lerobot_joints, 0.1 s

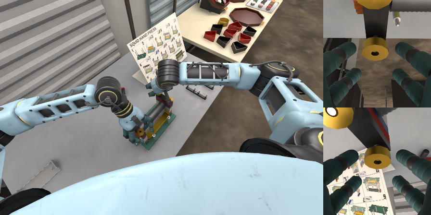R joints 66 38 -82 118 45 -83 -21, 469 -71 193, 43 8 -90, -18 98 0, 43, tips 19 -29 131, 19 30 131, -19 28 131, -19 -28 131. L joints 67 40 -85 125 -88 78 32, 268 28 193, -34 -28 -90, 64 -77 0, 44, tips 19 29 131, 19 -32 131, -19 -28 131, -19 28 131. Torso joints 842. Base. Camera 117 -13 673, 46 -10 -88, -21 -98 0
{"right_j1.pos": 66.1, "right_j2.pos": 37.8, "right_j3.pos": -82.4, "right_j4.pos": 118.3, "right_j5.pos": 45.5, "right_j6.pos": -82.9, "right_j7.pos": -20.5, "right_grip.pos": 38, "right_thumb_x.pos": 18.7, "right_thumb_y.pos": -29.1, "right_thumb_z.pos": 131.2, "right_index_x.pos": 18.6, "right_index_y.pos": 29.7, "right_index_z.pos": 130.8, "right_middle_x.pos": -18.6, "right_middle_y.pos": 27.5, "right_middle_z.pos": 130.7, "right_ring_x.pos": -18.6, "right_ring_y.pos": -28.1, "right_ring_z.pos": 130.7, "left_j1.pos": 67.1, "left_j2.pos": 39.5, "left_j3.pos": -85.3, "left_j4.pos": 124.7, "left_j5.pos": -88.4, "left_j6.pos": 77.7, "left_j7.pos": 31.7, "left_grip.pos": 40, "left_thumb_x.pos": 18.7, "left_thumb_y.pos": 28.5, "left_thumb_z.pos": 131.2, "left_index_x.pos": 18.6, "left_index_y.pos": -31.9, "left_index_z.pos": 131.0, "left_middle_x.pos": -18.6, "left_middle_y.pos": -28.1, "left_middle_z.pos": 130.7, "left_ring_x.pos": -18.6, "left_ring_y.pos": 28.1, "left_ring_z.pos": 130.6, "t1.pos": 841.9, "forward.pos": 0.0, "left.pos": 0.0, "turn_left.pos": 0.0}

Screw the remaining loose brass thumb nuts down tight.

{"right_j1.pos": 67.6, "right_j2.pos": 38.6, "right_j3.pos": -81.5, "right_j4.pos": 120.7, "right_j5.pos": 47.8, "right_j6.pos": -84.9, "right_j7.pos": -22.2, "right_grip.pos": 36, "right_thumb_x.pos": 18.7, "right_thumb_y.pos": -27.1, "right_thumb_z.pos": 130.7, "right_index_x.pos": 18.6, "right_index_y.pos": 27.2, "right_index_z.pos": 130.3, "right_middle_x.pos": -18.6, "right_middle_y.pos": 25.9, "right_middle_z.pos": 130.2, "right_ring_x.pos": -18.6, "right_ring_y.pos": -26.7, "right_ring_z.pos": 130.3, "left_j1.pos": 68.7, "left_j2.pos": 40.0, "left_j3.pos": -83.7, "left_j4.pos": 125.0, "left_j5.pos": -86.2, "left_j6.pos": 79.4, "left_j7.pos": 34.0, "left_grip.pos": 38, "left_thumb_x.pos": 18.7, "left_thumb_y.pos": 26.9, "left_thumb_z.pos": 131.1, "left_index_x.pos": 18.6, "left_index_y.pos": -30.9, "left_index_z.pos": 131.0, "left_middle_x.pos": -18.6, "left_middle_y.pos": -28.3, "left_middle_z.pos": 130.5, "left_ring_x.pos": -18.6, "left_ring_y.pos": 28.4, "left_ring_z.pos": 130.4, "t1.pos": 842.0, "forward.pos": 0.1, "left.pos": 0.0, "turn_left.pos": 0.0}
